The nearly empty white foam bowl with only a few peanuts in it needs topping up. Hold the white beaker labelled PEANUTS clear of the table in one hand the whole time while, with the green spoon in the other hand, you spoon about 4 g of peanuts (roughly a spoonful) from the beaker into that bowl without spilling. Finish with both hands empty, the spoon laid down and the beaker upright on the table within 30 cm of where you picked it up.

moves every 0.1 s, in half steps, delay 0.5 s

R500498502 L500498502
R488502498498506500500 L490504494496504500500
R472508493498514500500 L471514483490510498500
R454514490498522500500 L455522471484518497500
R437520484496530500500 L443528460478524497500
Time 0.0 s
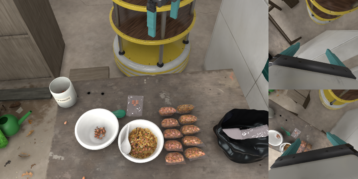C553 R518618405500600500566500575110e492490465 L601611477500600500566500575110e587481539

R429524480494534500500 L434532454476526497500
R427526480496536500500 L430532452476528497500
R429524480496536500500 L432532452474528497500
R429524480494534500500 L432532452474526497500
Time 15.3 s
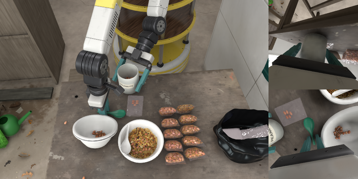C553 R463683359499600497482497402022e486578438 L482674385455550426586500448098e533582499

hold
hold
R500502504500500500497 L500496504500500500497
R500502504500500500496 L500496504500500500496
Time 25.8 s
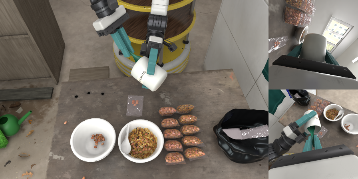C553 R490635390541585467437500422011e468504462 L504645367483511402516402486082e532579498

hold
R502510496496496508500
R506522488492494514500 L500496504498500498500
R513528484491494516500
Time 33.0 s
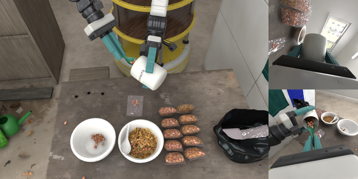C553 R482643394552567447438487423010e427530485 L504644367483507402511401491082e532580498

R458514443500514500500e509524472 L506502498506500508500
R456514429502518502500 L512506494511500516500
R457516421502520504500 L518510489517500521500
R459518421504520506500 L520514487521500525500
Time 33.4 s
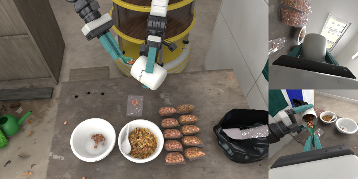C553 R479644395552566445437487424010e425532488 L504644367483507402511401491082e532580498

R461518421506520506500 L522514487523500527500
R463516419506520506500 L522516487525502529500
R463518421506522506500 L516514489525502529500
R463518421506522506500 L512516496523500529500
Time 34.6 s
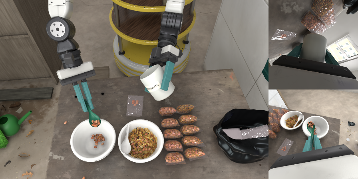C553 R453658346521576439414485452011e453545453 L511652363473535410557431456082e546580495

R493506484505486524500 L471502531523494531500
R496504486503484524500 L471502531521494529500
R494504492497480522500 L471502531519496529500
R494500494491476522500 L473502531519496527500
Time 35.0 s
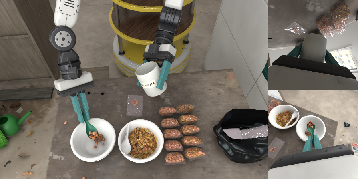C553 R451660339513582445421474444011e467551444 L505654369468543416573454449082e550573494

R490500494487474522500 L481500525515498522500
R494500494487472520500 L485500519511498516500
R494500496487472520500
R494500496485472523500 L498498506502500504500
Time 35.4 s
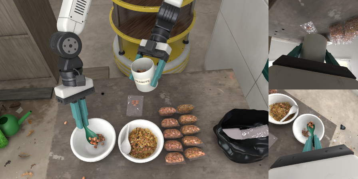C553 R450662335506586448432465435011e474557440 L499655374462548421582478447082e555571493

R494500494485472523500
R496500496487472520500
R498498498487472522500
R498496498485474525500
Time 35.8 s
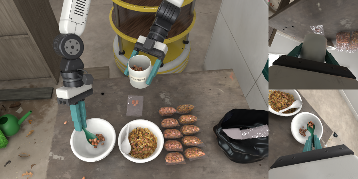C553 R448663333503581441456448426010e471557441 L494656379456550426586499448082e560572493

R500496498483476525500
R500496498483478525500
R502494498481478525500
R504492500481478525500
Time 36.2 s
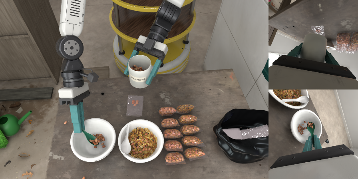C553 R447663331503575434483435426010e464559445 L494657379455550426585500448082e561573493

R502492500481480527500
R504492500481480527500
R504492500481480527500
R504492500481480527500
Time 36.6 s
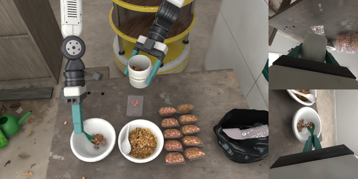C553 R447663330502567426509426434010e454563450 L494657379455550426585500448082e561573493

R504492500481478525500
R504492500481478525500
R504492500481480527500
R506492500481480527500
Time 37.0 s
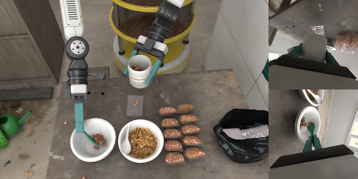C553 R448662329501558418532422446010e445573458 L494657379455550426585500448082e561573493

R506490502481480527500
R506492502481480525500
R506492502483482523500
R502494504485486521500
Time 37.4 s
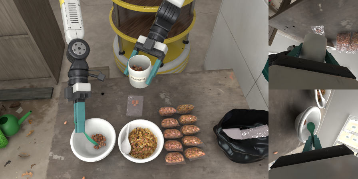C553 R448661329505546411555425463010e440586466 L494657379455550426585500448082e561573493

R504494502486488514500
R504496504490492508500
R502496504496496504500
hold
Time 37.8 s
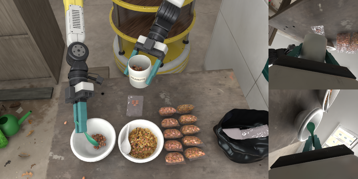C553 R450660328510535407573434483010e442601473 L494656379455550426585500448082e561573493

hold
hold
hold
hold
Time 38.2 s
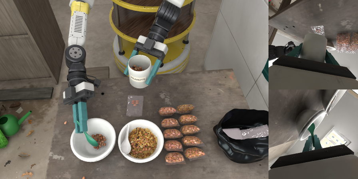C553 R450660328515528405582443496010e447613477 L494657379455550426585500448082e561573493

hold
R502494504
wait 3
R498490506504502494500 L498496502500500500507
R498480508507504484500
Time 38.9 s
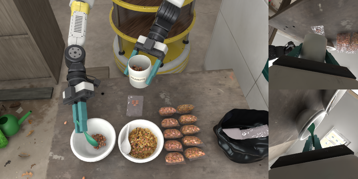C553 R450660328516528405582443496010e447614477 L494657379455550426585500448082e561573493

R494472512513504476500 L500496504
R497472516517504471500
R493470518519506469500
R497472518519508469500
R499478520521510471500
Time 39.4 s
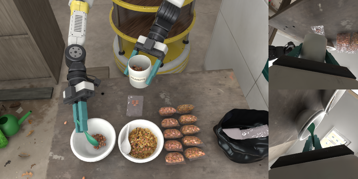C553 R450659329515529406581441495010e446612477 L494656379455550426585500448082e561573493

R505488522523512473500
R507496524523512477500
R507500526525514477500
R507500526525516477500
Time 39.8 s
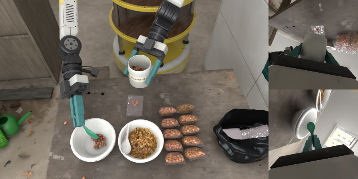C553 R449653331518536409567427484010e436597476 L494656379455550426585500448082e561573493

R507500526525516479500
R509500528527514479500
R509498528527514479500
R511500526525516479500
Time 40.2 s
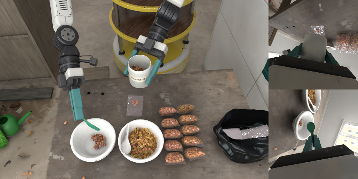C553 R449651336519547414549419466010e432578473 L494656379455550426585500448082e561573493

R509500526525516479500
R509500528525516477500
R511500528525514477500
R511502528525514479500
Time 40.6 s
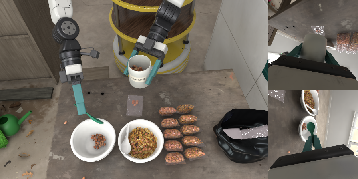C553 R451652341518560422529421446010e434561468 L494656379455550426585500448082e561573493

R511502528525516479500e525484479
R511506528525516477500
R509510528525514477500
R513510528525514479500
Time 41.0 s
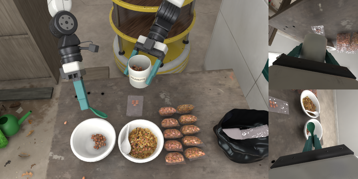C553 R453652347520571433509430429010e439549463 L494656379455550426585500448082e561573493

R513510528525516479500
R513510528525516477500
R511512530525514477500 L496498504
R513512528525514479500 L482506513
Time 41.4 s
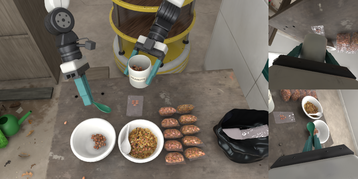C553 R455653352526579444489445417010e444544460 L494656379455550426585500448082e561573493

R513512528525516479500 L467516521
R511516526525516477500 L457528527
R511526526523514479500 L455536530
R509550520516510485500 L467544521
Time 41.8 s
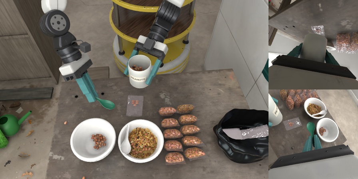C553 R458656358534584457471466411010e447545456 L494656379455550426585500448082e561573493

R504570512508506492500 L480546513
R502570506 L488538508
R502556502 L494526506
R500540502 L498518504
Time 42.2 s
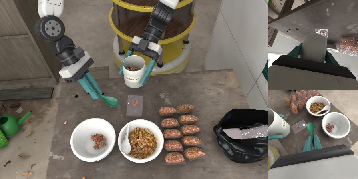C553 R460660363544584469456490411010e450550454 L488660382455550426585500448082e556574494

R500530502 L500516504
R500514502 L502508504
R500502504
hold
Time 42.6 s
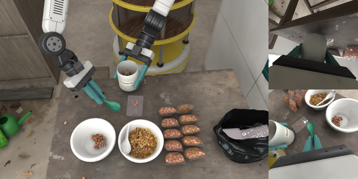C553 R462673366549583474451501413010e452565452 L482670385455550426585500448082e550583496

hold
hold
R500498502500500500515 L500496504500500500528
R500500502
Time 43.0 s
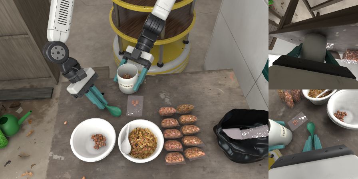C553 R462681366549583473451501413010e453572452 L482674385455550426585500448082e549588497

R502502502
hold
hold
hold
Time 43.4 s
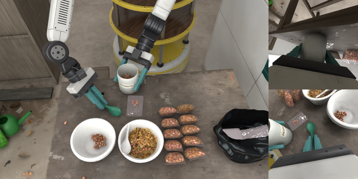C553 R462681366548583473451500413010e453572452 L482674385455550426585500448082e550588497

R498494504 L500496506
R492476508 L507486520
R484456513 L519472535e537442483
R480436515 L532462549
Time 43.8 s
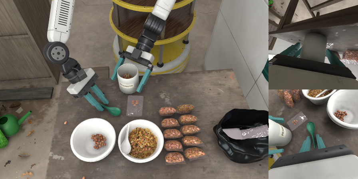C553 R462681366548583473451500413025e453573452 L482674385455550426585500448110e550588497

R478426515 L536456557
R480420513 L538446553
R482424513e484444515 L536442545
R488436510e488458512 L529448531
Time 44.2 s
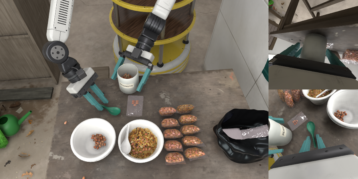C553 R461680366548583473451500413025e452571452 L483673387455550426585500448110e551585496

R490452508 L521460519
R496474506 L510476510
hold
hold
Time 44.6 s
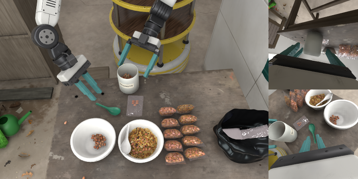C553 R456665369548583473451500413025e448556455 L491664398455550426586500448110e563566493

hold
hold
hold
L500498500
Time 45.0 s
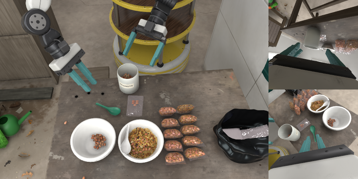C553 R454654370548583473451500413025e446547457 L496656402455550426586500448110e569555493

R498498502
hold
R500498502
hold
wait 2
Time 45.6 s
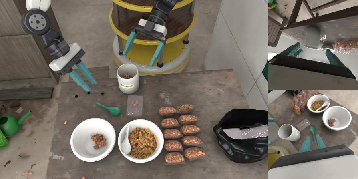C553 R454654370548583473451500413025e446547457 L495656402455550426585500448110e569556493

hold
hold
hold
hold
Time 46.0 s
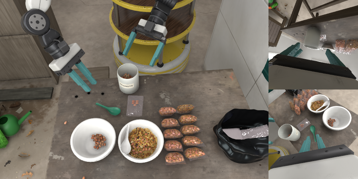C553 R454655370548583473451500413025e446548457 L495656402455550426585500448110e569556493

hold
hold
hold
hold
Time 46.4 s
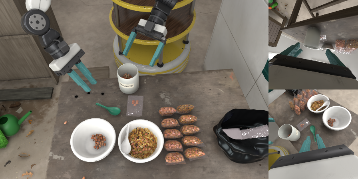C553 R454655370548583473451500413025e446548457 L495656402455550426585500448110e569556493

done
